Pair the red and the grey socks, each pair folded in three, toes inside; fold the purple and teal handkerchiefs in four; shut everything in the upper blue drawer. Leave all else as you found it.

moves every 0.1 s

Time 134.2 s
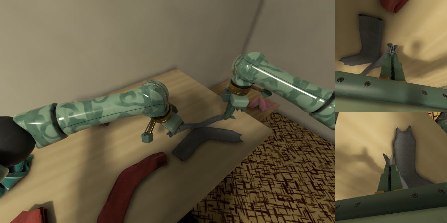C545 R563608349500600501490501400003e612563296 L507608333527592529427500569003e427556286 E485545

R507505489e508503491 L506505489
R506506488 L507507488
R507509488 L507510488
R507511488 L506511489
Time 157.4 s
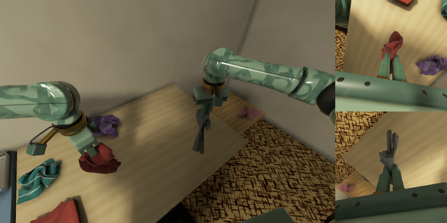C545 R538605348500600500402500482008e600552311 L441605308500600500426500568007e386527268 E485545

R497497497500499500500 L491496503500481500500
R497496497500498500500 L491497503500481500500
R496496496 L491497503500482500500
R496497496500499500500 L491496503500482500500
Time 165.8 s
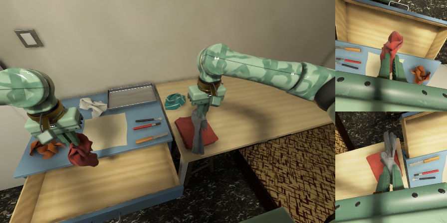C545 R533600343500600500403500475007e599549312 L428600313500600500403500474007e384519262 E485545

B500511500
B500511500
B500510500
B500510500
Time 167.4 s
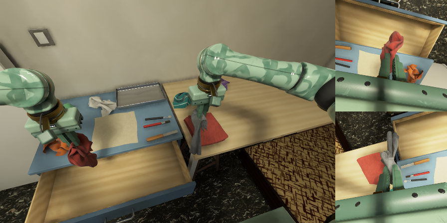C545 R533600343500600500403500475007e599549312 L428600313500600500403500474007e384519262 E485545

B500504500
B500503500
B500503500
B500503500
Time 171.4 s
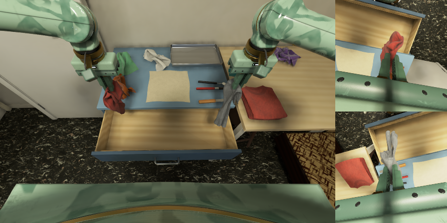C558 R562596334500600500400500501007e617545287 L452596332500600500400500500007e396515294 E500558

hold
R500502500 L500502500
R500507500e501503501 L500507500e498510501
R500513500e502507502 L500514499e497519502
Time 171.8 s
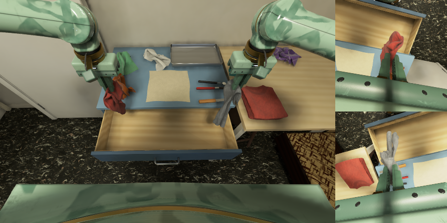C558 R562597334500600500400500501007e617544287 L452596332500600500400500500007e395515294 E500558

R500519500e502513503 L500519499e496524503
R500523500e502517503 L500523501e497526504
R500525499e502519503 L500526500e497527504
R500524500e502519503 L500524499e497525504
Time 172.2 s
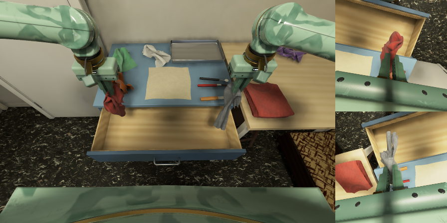C558 R562598331500600500400500501007e618542286 L452598329500600500400500500007e394517292 E500558

R500520500499500500500e502518503 L500519500e497522503
R500518500e502517503 L500518500499500500500e498521504
R500517499e502517503 L500518499e498520504
R500517499e503517503 L500518499e497520503
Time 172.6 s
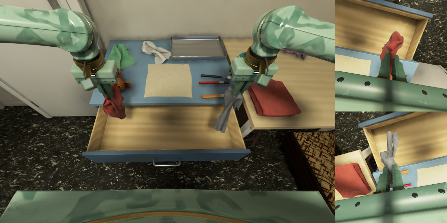C558 R562598328500600499400500501007e618541284 L452598326500600499400500500007e393518291 E500558

R500520500e503519503 L500520500e497523504
R500520500e503519503 L500520500e497522504
R500520500e503518503 L500520500e497521504
R500519499e503518503 L500519499e497522504
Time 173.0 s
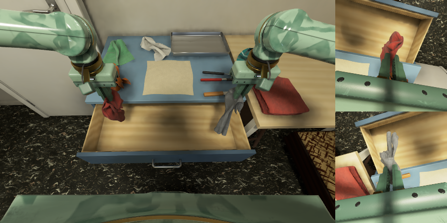C558 R562598325500600499400500501007e619540282 L452598323500600499400500500007e392519290 E500558

R500517499e503517503 L500517499e497520503
R500517499e503517503 L500516499e497519503
R500517500e503517504 L500517500e497520504
R500519500e503518504 L500520500e497522505
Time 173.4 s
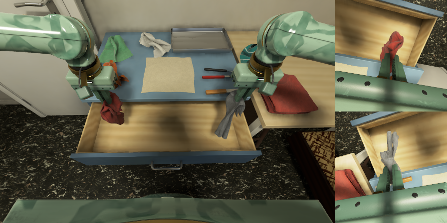C558 R562598321500600499400500501007e621539280 L452598319500600499400500500007e390519288 E500558

R500519499e503518504 L500519499e496522504
R500515499e503516504 L500515499e496520503
R500510499501500500500e503514504 L500510499501500500500e496517503
R500505499 L500505499e496512501
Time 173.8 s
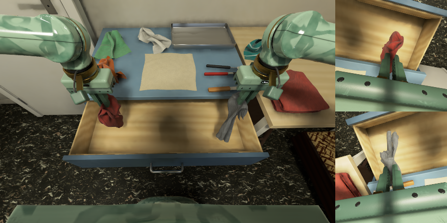C558 R562595317500600500400500501007e622538278 L452595315500600500400500500007e389519285 E500558

Le498505500
hold
hold
hold
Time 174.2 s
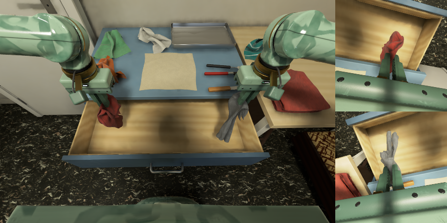C558 R562595317500600500400500501007e622538278 L451595315500600500400500500007e388521285 E500558

hold
hold
L505506497
L511513496
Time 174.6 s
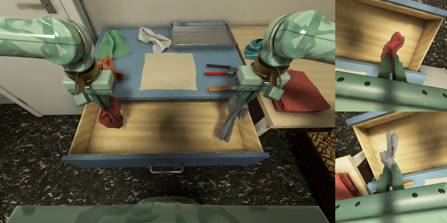C558 R562595317500600500400500501007e622538278 L453597314500600500400500500007e389521286 E500558

L513516496
L512515496
L512515495500501500500
L511515495
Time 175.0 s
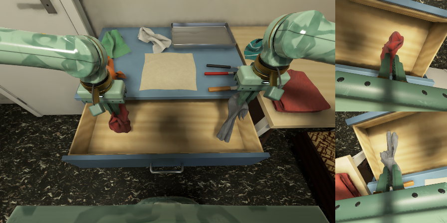C558 R562595317500600500400500501007e622538278 L458603313500600500400500501007e393524291 E500558

L503515497
L493515499
L488515499
L488514500
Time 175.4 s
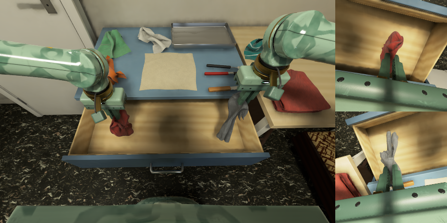C558 R562595317500600500400500501007e622538278 L456611312500600500400500501007e393529291 E500558

L487514499
L485513499
L484512498
L484512499
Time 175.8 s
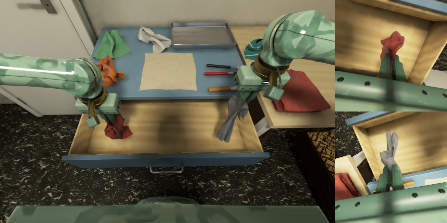C558 R562595317500600500400500501007e622538278 L449617312500600500400500501007e388533287 E500558

L485512499
L485512499
L485512498
L484512498
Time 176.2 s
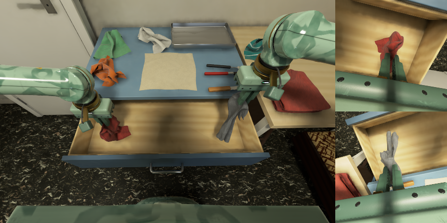C558 R562595317500600500400500501007e622538278 L443622311500600500400500501007e384536283 E500558

L484513499
L484514499
L484514499
L485514499
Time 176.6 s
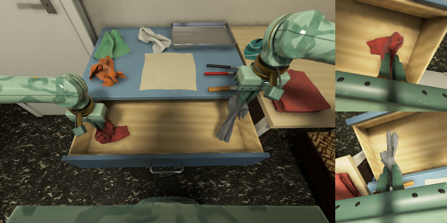C558 R562595317500600500400500501007e622538278 L435629311500600500400500501007e381539279 E500558

L485515500
L484515499
L484514499
L486513499
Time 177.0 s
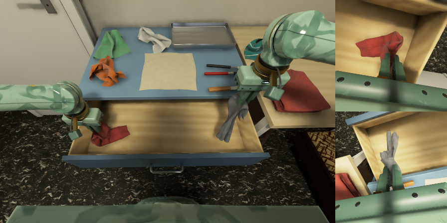C558 R562595317500600500400500501007e622538278 L429635311500600500400500501007e378543276 E500558

L491508500
L497502499
hold
hold
L504495501500499505500
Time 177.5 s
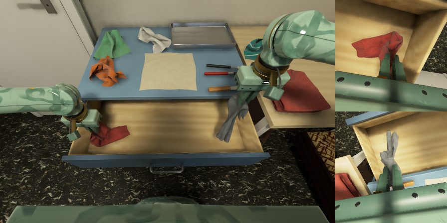C558 R562595317500600500400500501007e622538278 L427637311500600500400500501007e377543275 E500558

L509490501500498510500
L511488501501498512500e519490524
L511490502501497512500
L512495503500497512500
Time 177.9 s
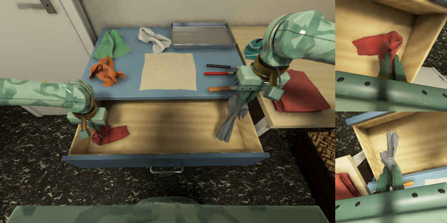C558 R562595317500600500400500501007e622538278 L431632312484599501401484497007e385540284 E500558

L514500504500497513500
L515502504501497514500
L516503504502497514500
L515507505501497515500e542509524
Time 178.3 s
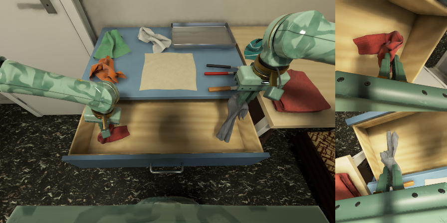C558 R562595317500600500400500501007e622538278 L437633313467594501406467493007e401540297 E500558

L514510505501497515500e542517519
R500499500 L515512505502497515500e543517516
L515512505502497514500
L512512504502498513500e539518508
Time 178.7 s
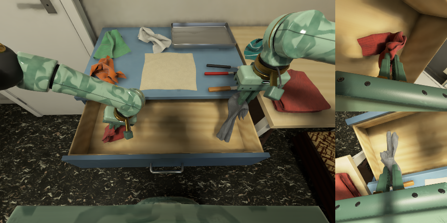C558 R562595317500600500400500501007e622538278 L444638316444583500418445487007e420547304 E500558

L509512503502498512500e531523502
L508513503502498511500e527525499
L508513503502499511500e526525497
L506511502501500509500e522520496
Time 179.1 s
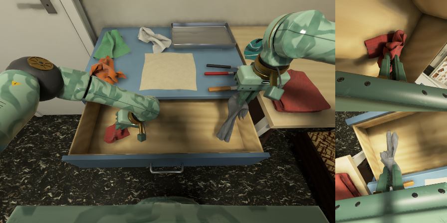C558 R562595317500600500400500501007e622538278 L448644318430572500429431483007e434558304 E500558

L504509501501500506500e517514496
L503509501501501505500e514514496
L502509500500501505500e512515495
L501505500500500503500
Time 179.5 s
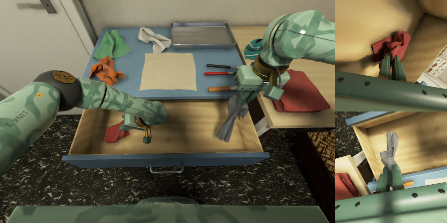C558 R562595317500600500400500501007e622538278 L450649318424565500436425483007e440564302 E500558

L501501500
hold
hold
hold
L500500500504497500500
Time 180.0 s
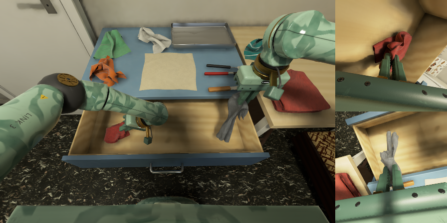C558 R562595317500600500400500501007e622538278 L450649318423564500436425483007e441565302 E500558

L501501500508494500500
L502502500510492500500
L502502501510492500500
L502502501509492500500
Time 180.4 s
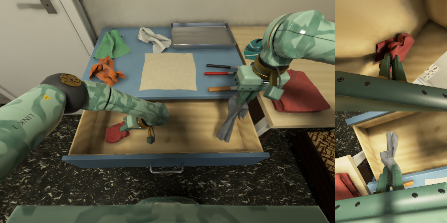C558 R562595317500600500400500501007e622538278 L451650319423564501439428466007e443565302 E500558

L502501500508493500500
L501501499505496500500
hold
hold
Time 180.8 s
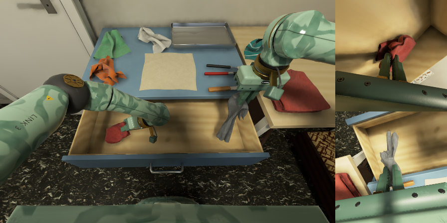C558 R562595317500600500400500501007e622538278 L451651319423564501442431457007e444565302 E500558

L500499500
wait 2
L501499499
L501497499500500500511
L501497500
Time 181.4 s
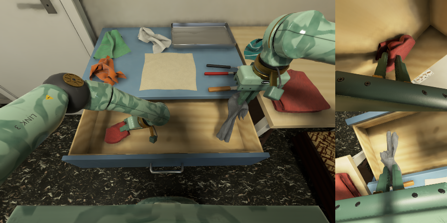C558 R562595317500600500400500501007e622538278 L451650319423564501442431457018e444565302 E500558

L501497500501500500508
L502497500
L503496500
L507496500
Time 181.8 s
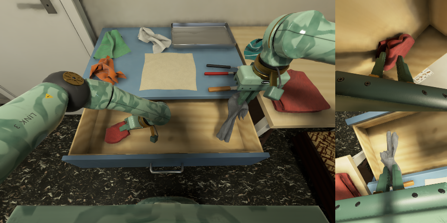C558 R562595317500600500400500501007e622538278 L453649319423564501442431457026e444564302 E500558

L511496500
L513496500
L513496500
L513496500
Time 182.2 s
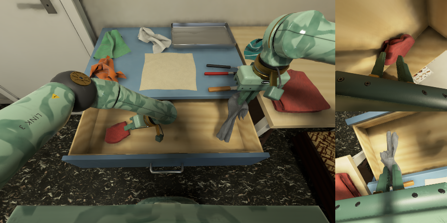C558 R562595317500600500400500501007e622538278 L458647319423564501442431457026e449564302 E500558

L513494499499500499500
L509489498498501494500
L505483498497503488500
L503480498497503485500
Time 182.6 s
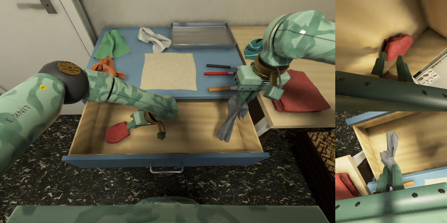C558 R562595317500600500400500501007e622538278 L462642318432573501432438461026e446559304 E500558

L503480497497503485500
L503479496497503485500
L504480497497503486500
L502488498498502491500
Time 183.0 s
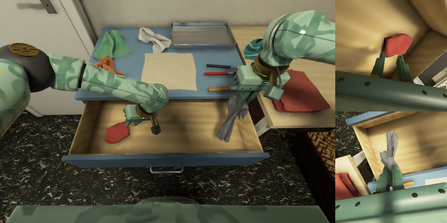C558 R562595317500600500400500501007e622538278 L464633317449586501419452466026e431550306 E500558

L500496499
hold
hold
hold
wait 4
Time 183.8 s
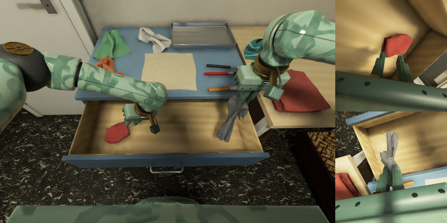C558 R562595317500600500400500501007e622538278 L463633317450586501418453467026e429550305 E500558

R491500500 L489490497498504495500e475496496
R481501502 L479480495497509490503e452491491
R474501503 L474477494496511488500
R473501503 L475477494496511489500
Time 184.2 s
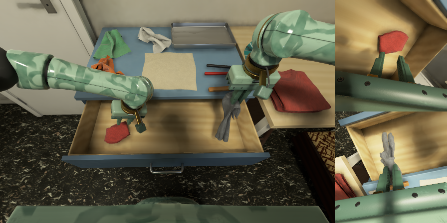C558 R555595318500600500400500501007e618538283 L457626315461592502410462478029e413546302 E500558

R471501503 L476477494496510489500
R468501503 L476477494495510489500
R465502504 L475477494495511489500
R464502504 L476478494496511490500
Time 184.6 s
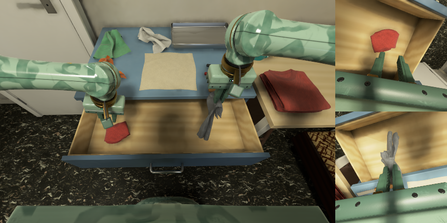C558 R541596320500600499400500501007e607538292 L446616313477597501403477496029e392542291 E500558

R464502504 L479483495497512493500
R464501504 L481489498498514496500
R464502505 L482491499498515497500
R464502505 L482491499498516498500
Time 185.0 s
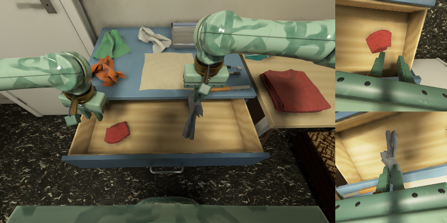C558 R525597322500600499400500501007e593538300 L437610312486599502402486517029e381540280 E500558

R465501504501500500500 L483491498498516498500
R467501503 L483492498498515498500
R469502503 L482492498499515497500
R471502503 L482491498499515497500
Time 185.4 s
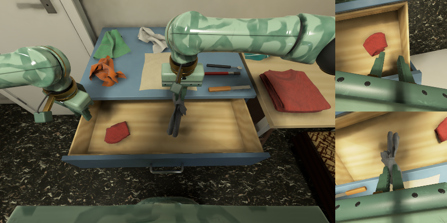C558 R510598324501600500400501501007e579538305 L429606311490599502409490540029e375540271 E500558

R475501503 L483491498499516498500
R479501502 L483491499499516498500
R483506501e484509501 L483491498498515498500
R486511501 L483491498498515497500
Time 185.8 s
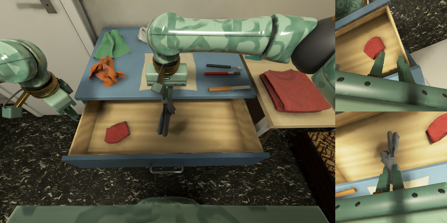C558 R500600325501600500400501501007e570540306 L421603311494600502421494561029e370539263 E500558

R487513501 L482492498498515497500
R487514501 L482492498499515498500
R488514500 L483491498499516498500
R489514500 L484492498499515498500
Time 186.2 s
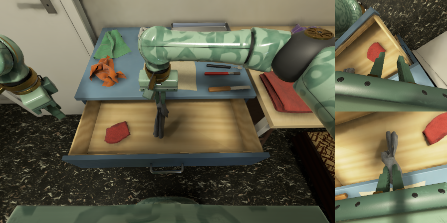C558 R495607326500600500400500501007e564545306 L414599310499600501437498578029e367538256 E500558

R489515499 L490495499499509498500
R489515499
R487513500500500502500
R486512500500500503500
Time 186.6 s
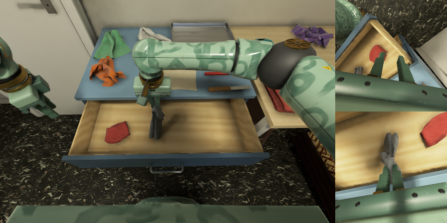C558 R489613326499600499400499501007e558549306 L411598310500600500444500583029e366538253 E500558

R485512500501500504500
R484512499501500504500
R484512499500500504500
R485512500500500504500
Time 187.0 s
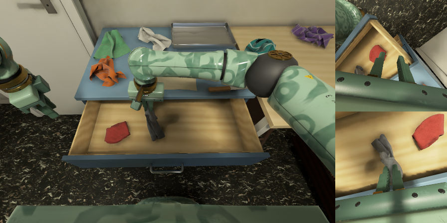C558 R482619326494600500400494501007e554554304 L411598310500600500444500583029e366538254 E500558

R485512500501500504500
R485512500501500504500
R485512499500501504500
R485512500500501504500
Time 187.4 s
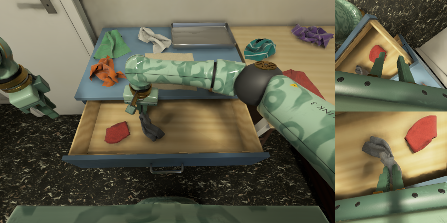C558 R476625326489599500401489502007e549559302 L411598310500600500444500583029e366538254 E500558

R485512499500501505500
R486511499500501505500
R486511500501501505500
R486512500501501505500
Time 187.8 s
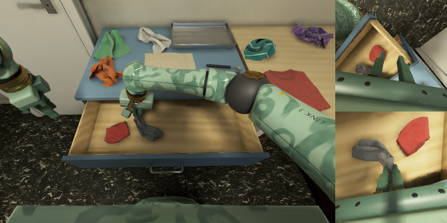C558 R469630326482598500402482503007e545564300 L411598310500600500443500583029e366538254 E500558

R485513499500501505500
R486511500500501505500
R492506500
hold
